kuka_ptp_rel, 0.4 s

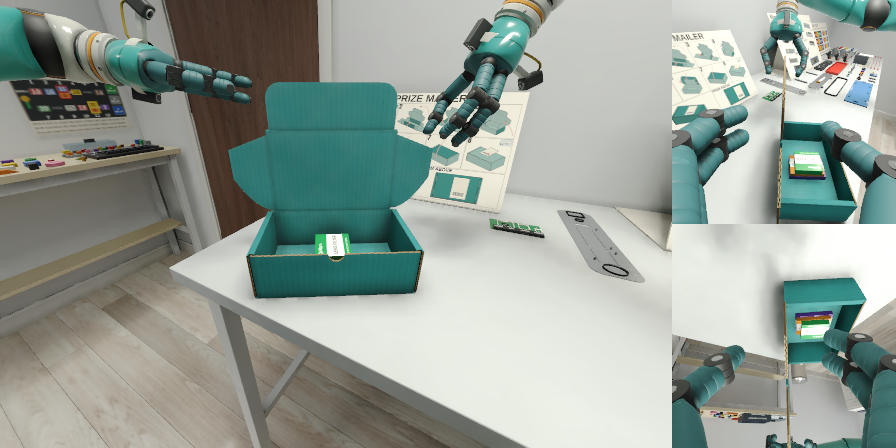R joints 82 45 -45 50 100 -93 -159, 606 -194 209, 0 50 -87, -100 0 0, 67, tips 0 -43 145, 12 42 147, -12 41 147. L joints 71 40 -32 43 134 -84 9, 607 122 264, -1 -98 -21, -100 0 2, 62, tips 0 40 146, 12 -39 146, -12 -39 146. Torso joints 485. Base. Head -3 27. Camera 200 -5 251, 89 -5 -45, -5 -100 0

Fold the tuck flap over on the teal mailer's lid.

R: PTP_REL {A1 -2.58, A2 -1.65, A3 -0.18, A4 2.12, A5 -1.30, A6 3.04, A7 1.22}
R: GRIP(52.0)
R: SET_thumb({thumb_x 0.0, thumb_y 6.6, thumb_z 0.0})
R: SET_index({index_x 0.0, index_y -6.4, index_z 0.0})
R: SET_middle({middle_x 0.0, middle_y -6.4, middle_z 0.0})
L: PTP_REL {A1 -0.72, A2 -2.13, A3 -0.17, A4 3.48, A5 -1.70, A6 4.23, A7 1.11}
L: GRIP(46.6)
L: SET_thumb({thumb_x 0.0, thumb_y -6.5, thumb_z 0.0})
L: SET_index({index_x 0.0, index_y 6.4, index_z 0.0})
L: SET_middle({middle_x 0.0, middle_y 6.3, middle_z 0.0})
